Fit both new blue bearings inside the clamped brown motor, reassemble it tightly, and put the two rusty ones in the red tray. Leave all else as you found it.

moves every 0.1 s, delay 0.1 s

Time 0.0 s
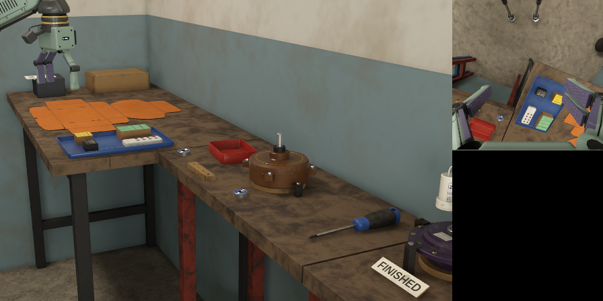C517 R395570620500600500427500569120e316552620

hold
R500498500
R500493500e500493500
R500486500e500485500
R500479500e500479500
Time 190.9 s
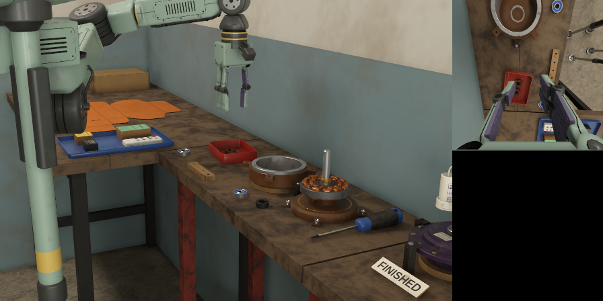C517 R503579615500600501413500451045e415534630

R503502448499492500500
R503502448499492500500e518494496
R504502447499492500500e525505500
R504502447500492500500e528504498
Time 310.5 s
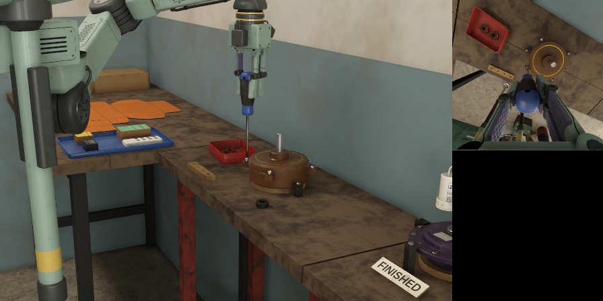C517 R511566593499600499584500446030e430526625

R499499500500442500500e497500500
R499500500500446500500e497501501
R499503500500466500500
R500506500500491500500
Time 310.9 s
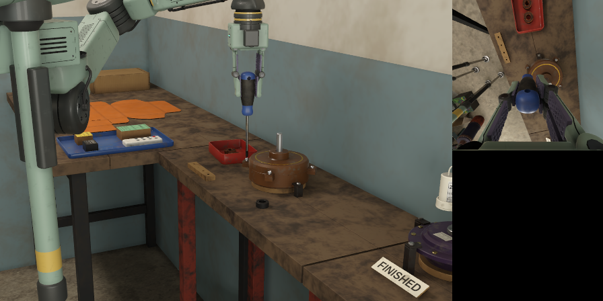C517 R511566593501600498597500523030e428526625

R501505500500522500500
R501502500500546500500
R501502500499557500500
R501502500499559500500
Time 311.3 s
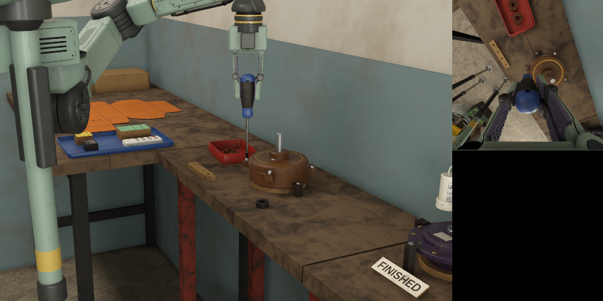C517 R511567593500600499599500483030e430529627

R501502499500559500500e507509502
R501502499500559500500e504504500
R501502500499558500500e501499499
R500502500499559501500e501498499
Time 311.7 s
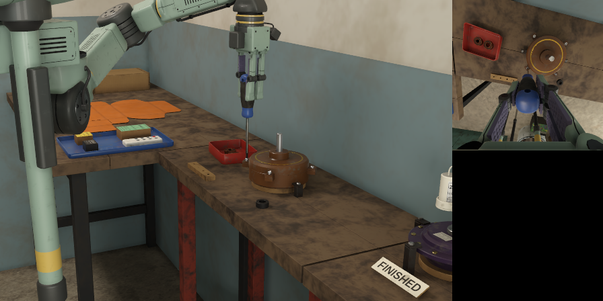C517 R511567592499600500551500414030e434534628

R500502499500559500500e501499500
R500502499500558500500e502503501
R500502500500559501500e502502500
R500502499500559501500e499498499
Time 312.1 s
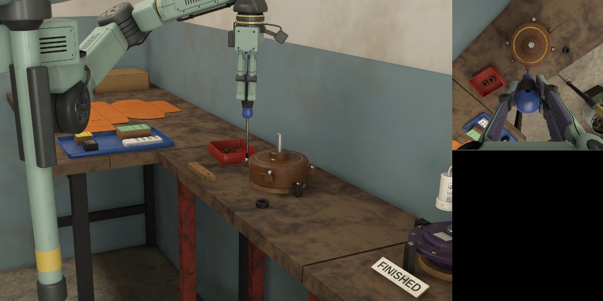C517 R511567592499600501468500405030e434534628

R499502499500559500500e499500500
R499502500500558500500e497498500
R499502500500560500500e500504502
R500502500500560500500e499501501
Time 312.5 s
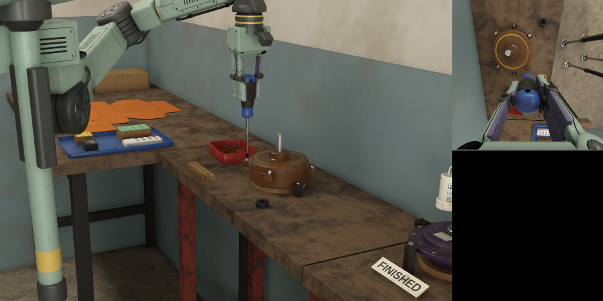C517 R511567592500600501407500462030e434534628

R500502500500560500500e499502501
R500502500500560500500e497500500
R499502500500559500500e496500501
R499502501500558500500e497502502
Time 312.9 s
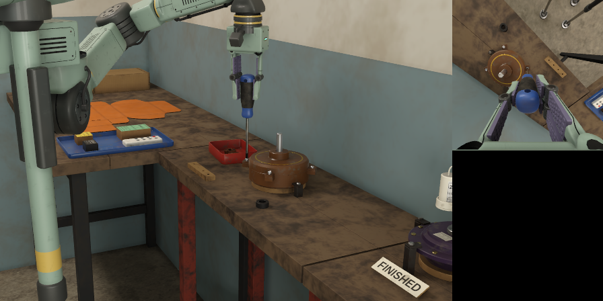C517 R511567592501600502412500548030e433534628

R500502501500558500500e496500501
R500502501500554500500e498503501
R500502501500535500500
R500502500500514500500
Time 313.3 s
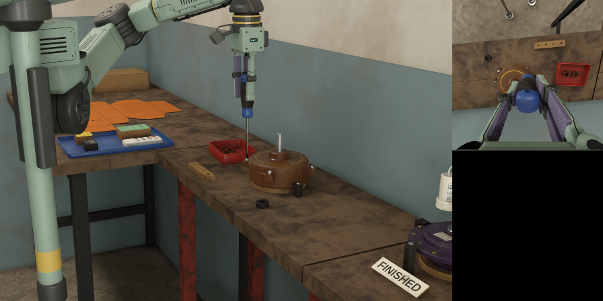C517 R510567592502600501472500596030e432534628

hold
hold
R500498500
R500495500500497500500
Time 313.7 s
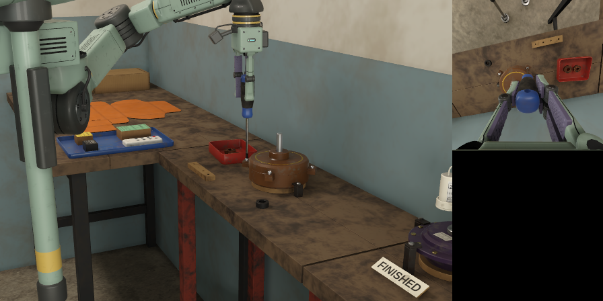C517 R510567592502600501477500597030e432535629

R500495500500477500500
R500498500500454500500
R501499500500443500500e489474491
R501500499500442500500e494481493
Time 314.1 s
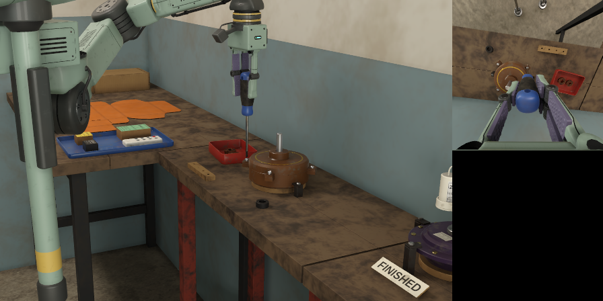C517 R511566592501600501437500578030e431531627

R501499499500442499500e498489495
R501500500500443499500e501498499
R501500501500443500500e501497498
R501500500500441500500e503499499
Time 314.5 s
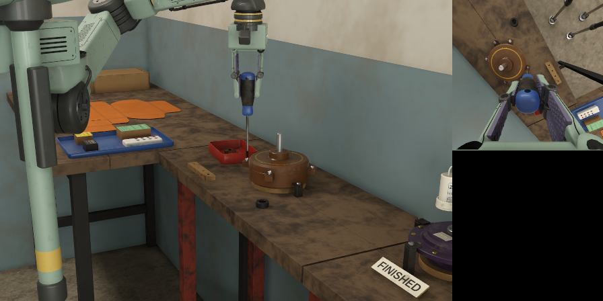C517 R511566592500600502400500502030e429525625

R500500500500442500500e504504501
R500500500500442500500e501499499
R501500501500442500500e501499499
R501499501500442500500e500499499
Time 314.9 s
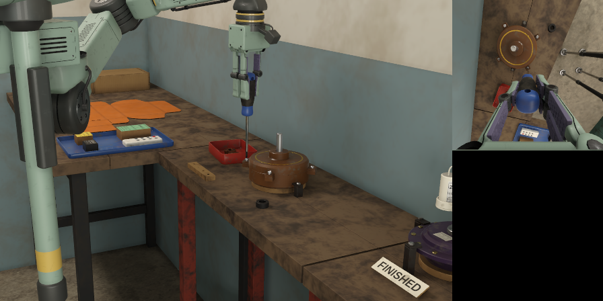C517 R511566592498600501434500425030e430525624

R500499500500443500500e500500500
R500500501500443500500e499501501
R500500501500443500500e498500501
R500500501500441500500e499502501
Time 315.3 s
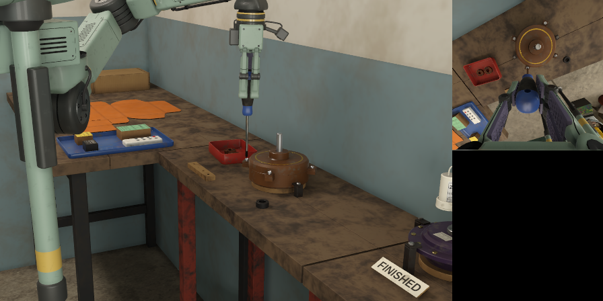C517 R511566592498600500513500401030e431525624

R500499500500441500500e498501501
R499500501500442500500e497500501
R499500501500442500500e498502502
R499500500500441500500e497501501
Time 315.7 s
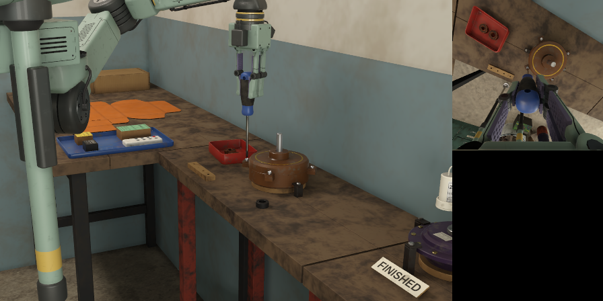C517 R511566593499600498584500446030e430525625

R499500500500443500500e497499500
R499500500500446500500e499504502
R500503500500466500500e502509504
R500506500500492501500
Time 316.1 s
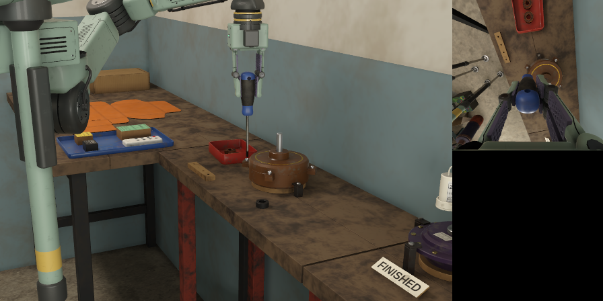C517 R511566593501600498597499523030e428526625

R500504500500522501500
R501502500500546500500e507512504
R501502500500556500500
R501502500499558500500
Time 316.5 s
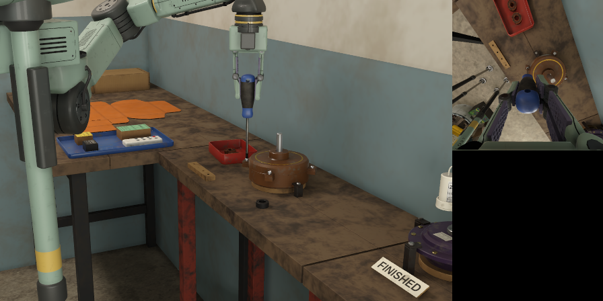C517 R511567593500600498598500482030e431530627

R501502500499558500500e506509502
R500502499500559500500e503502500
R500502499500559500500e501500500
R500502499500559500500e501498499
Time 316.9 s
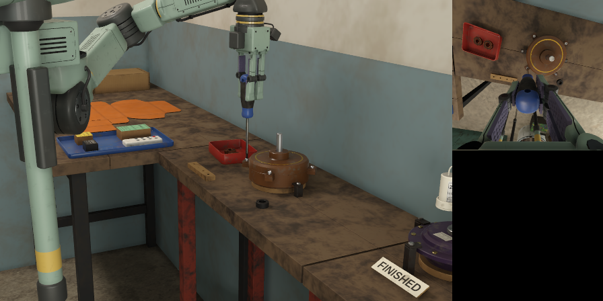C517 R511567592499600500551500414030e434534628

R500502500500558501500e502499499
R500502500500559501500e500497499
R500502500500559501500e503502500
R500502499500560500500e500500500
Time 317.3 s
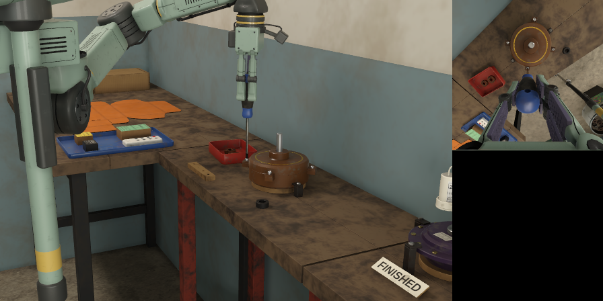C517 R511567592498600501467500405030e434534628

R500502500500558500500e500501500
R499502500500559500500e498499500
R499502500500559500500e499502501
R499502500500559500500e498501501
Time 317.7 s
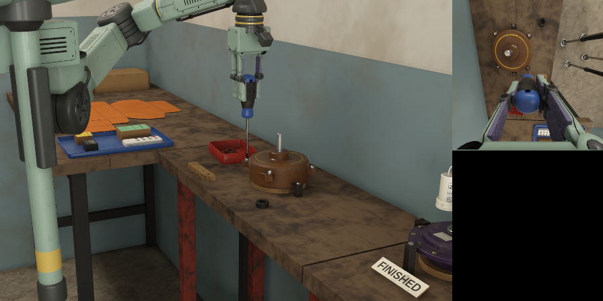C517 R511567592499600501407500464030e434534628

R500502500500558500500e498501501
R500502500500558500500e498501501
R500502500500558500500e496498500
R499502501500559500500e498502501
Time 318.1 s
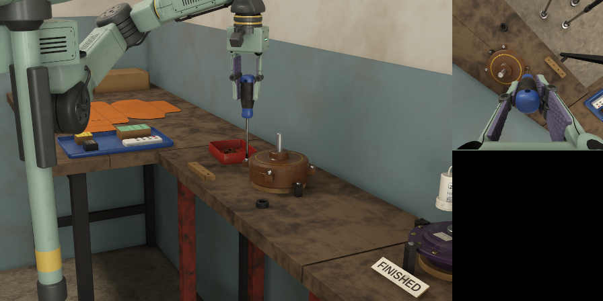C517 R511567592501600502412500547030e433534628

R499502501500559500500e496501501
R500502501500555500500e498506503
R500502501500535500500
R500502500500513500500
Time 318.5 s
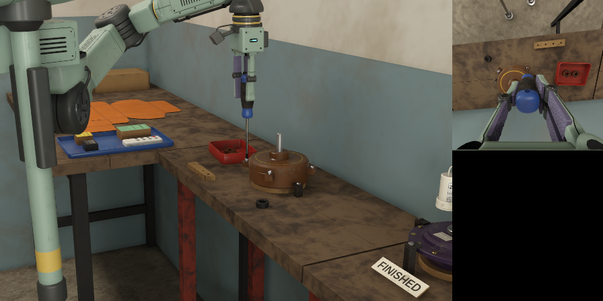C517 R511567592502600501473500596030e432535629

hold
hold
R500498501
R500495500500496500500
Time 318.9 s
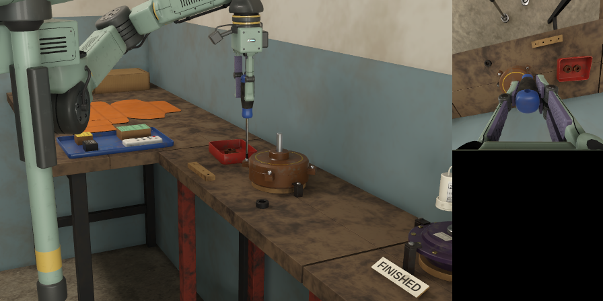C517 R510567592502600501477500597030e433536629

R500495500500476500500
R501498499500454500500
R501500500500445500500e490474491
R501500500500442499500e491477491
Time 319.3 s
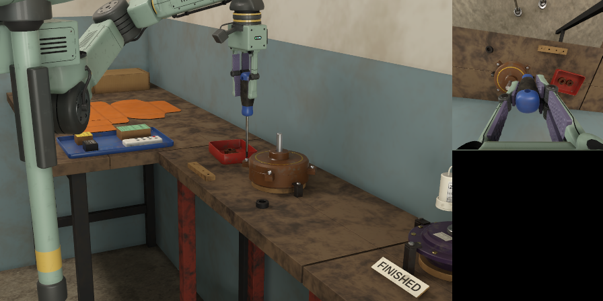C517 R511566592501600501437500578030e431532627

R500499500500442499500e497489495
R501499499500443500500e502498498
R501500500500442500500e502496498
R501500500500442500500e502499499
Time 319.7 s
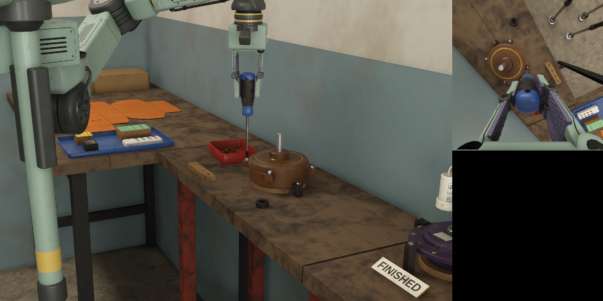C517 R511566592500600502400500502030e430526625

R500500500500442500500e502502501
R501500500500441500500e502501500
R501500501500442500500e501501500
R500500501500443500500e499498499
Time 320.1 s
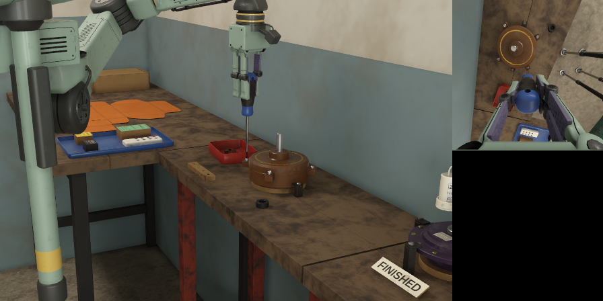C517 R511566592498600501433500425030e431525624

R500499501500442500500e500500500
R500499500500441500500e499499500
R500500500500443500500e498500500
R500500501501443500500e499503502
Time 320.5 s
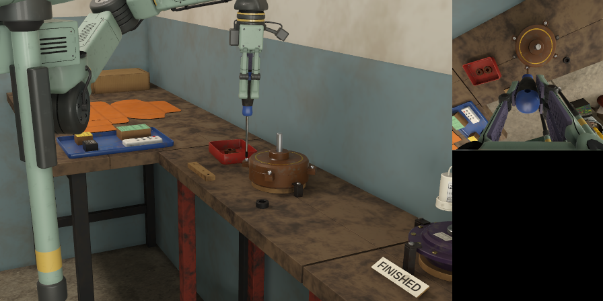C517 R511566592498600499514500401030e431525624

R500500501500442500500e498500501
R500500501500442500500e497500501
R499500501500441500500e498504502
R499499500500443500500e496499500
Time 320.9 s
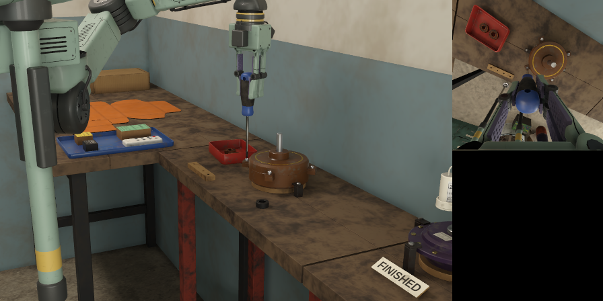C517 R511566593499600498585500447030e430525625

R499499500500443500500e497500501
R499500500500446500500e498501501
R499504500500465500500e499503502
R500506500500491500500
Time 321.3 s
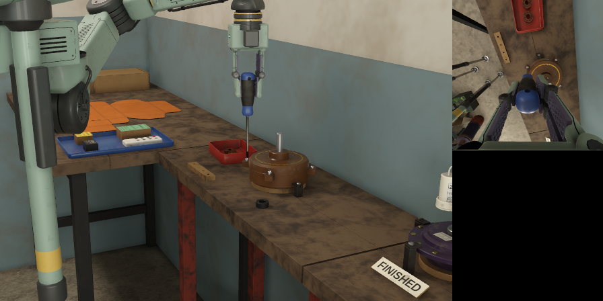C517 R511566593501600498597500523030e428526625

R501504500500522500500
R501502500500546500500
R501502500500557500500
R501502500500558500500e509516504
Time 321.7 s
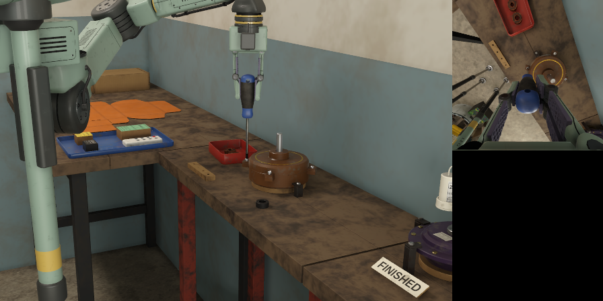C517 R511567593500600498598500483030e431530627

R501502500500558500500e507510502
R500502500499558500500e502501500
R500502500500559500500
R500502499500559500500e502500499
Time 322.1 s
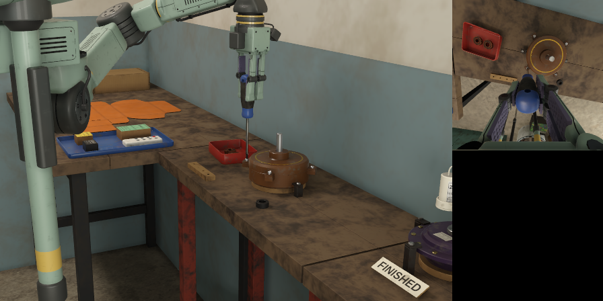C517 R511567593499600499552500414030e433534628

R501502499500560501500e502499499
R500502499500560500500e500497499
R500502499500560500500e499498500
R500502500500558500500e499500500
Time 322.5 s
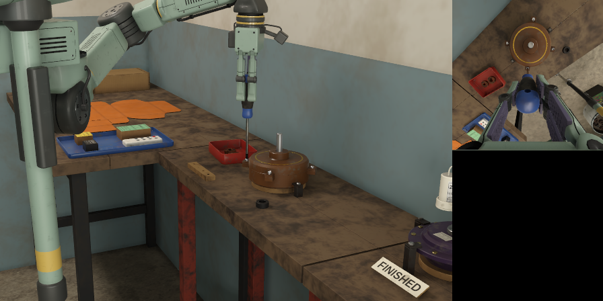C517 R511567592499600501467500406030e434534628

R500502500500558500500e500501500
R499502500500559500500e500503501
R499502500500558500500e497498500
R499502500500559500500e499502501
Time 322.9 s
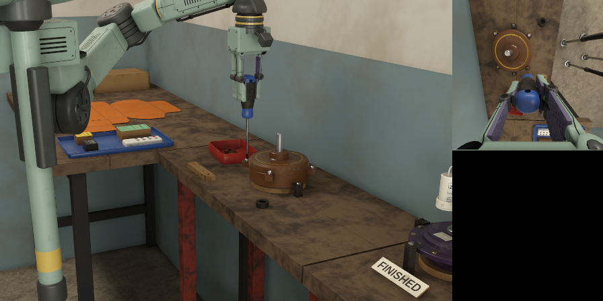C517 R511567592499600502407500463030e434534628

R500502500500559500500e498502501
R500502500500559500500e499504502
R499502501500558500500e496500501
R499502501500560500500e496500501
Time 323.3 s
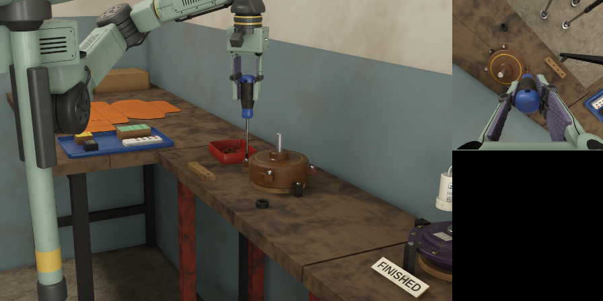C517 R511567592501600502412500547030e433535628

R500502501500559500500e497501501
R500502501500555500500
R500502501500534500500
R500502500
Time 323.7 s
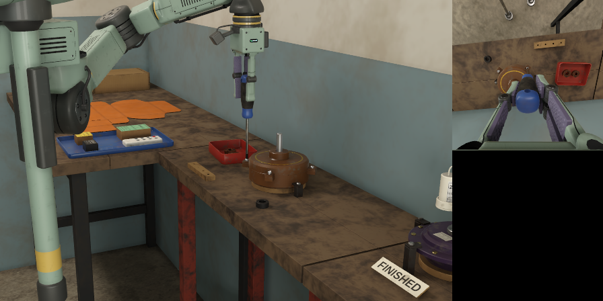C517 R511568592502600501473500596030e433536629

hold
R500502500500501500500
hold
hold
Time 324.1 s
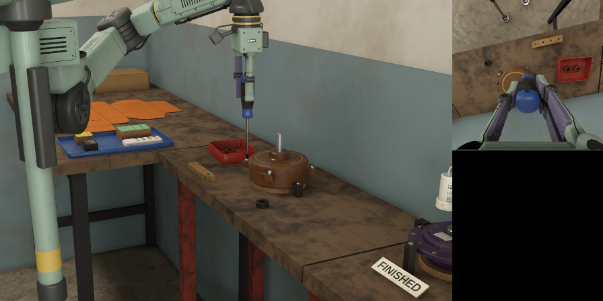C517 R510568592502600501477500597030e433537629

R500498500
R500495500500496500500
R500495500500476500500
R500498500500454500500
R501500499500444499500e489474491
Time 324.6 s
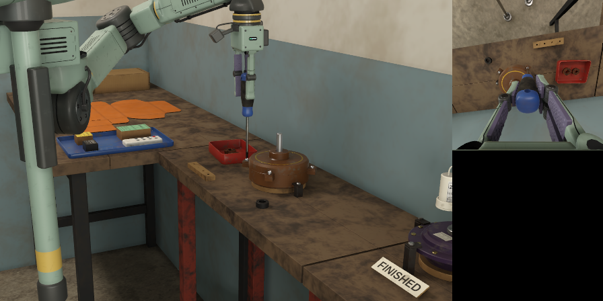C517 R511566592501600501463500593030e433535628

R501499499500443499500
R500499499500442500500e496484493
R501499500500442500500e501495498
R501500501500442500500e503500500
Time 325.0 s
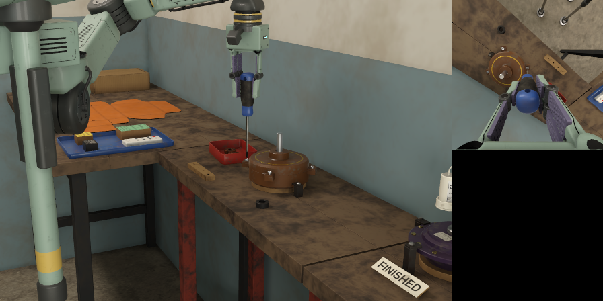C517 R511566592501600502406500534030e429526625

R501500501500442500500e502501500
R501500500500442500500e500497498
R501500500500441500500e501499499
R500500500500442500500e500498499
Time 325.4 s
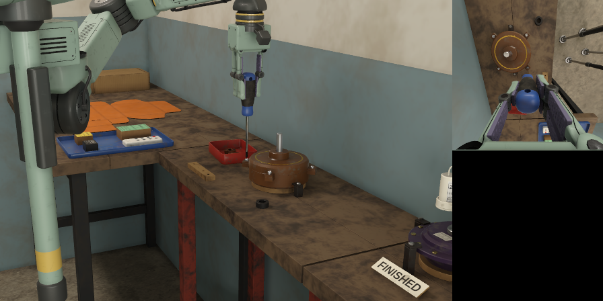C517 R511566592499600502413500450030e430525624

R500500501500443499500e500500500
R500499501500441500500e501504502
R500499501500442500500e500500500
R500500500500442500500e500500500
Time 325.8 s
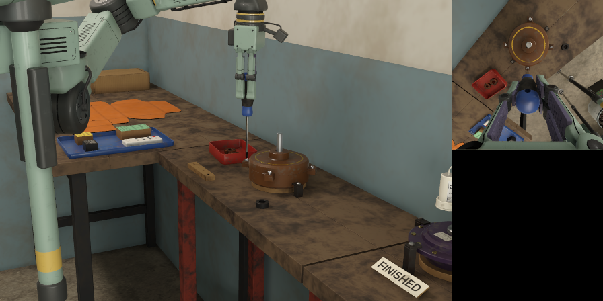C517 R511566592498600500481500402030e430525625

R500500500500442500500e498499500
R500500501500443500500e498500500
R499500501500441500500e499504502
R499500501500441500500e497500501
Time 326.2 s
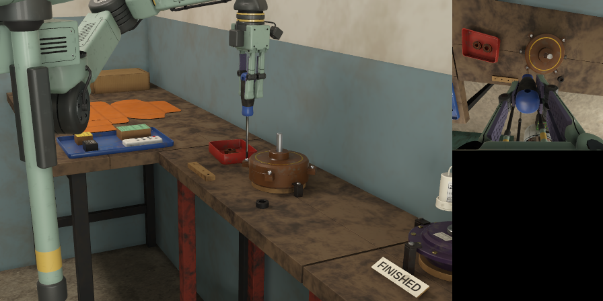C517 R511566592499600499562500422030e430525624

R499500501500442500500e497499500
R499499500500442500500e499503502
R500500500500446500500e498500500
R500503500500467500500
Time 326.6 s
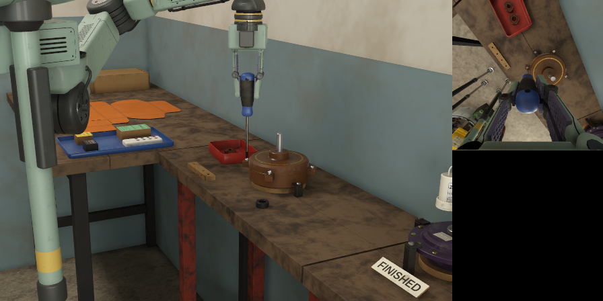C517 R511566593500600498600500498030e429526625

R500505499500492500500
R500504500500522500500
R501503500500546500500
R501502500499555500500
